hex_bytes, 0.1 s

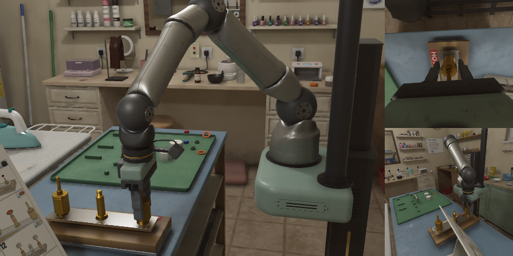R -124 455 805, 0 100 0, -18 0 -98, 46. Base. Camera 538, -1 32 95, 100 3 0

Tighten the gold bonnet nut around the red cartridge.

8068007F7807803582942800800800
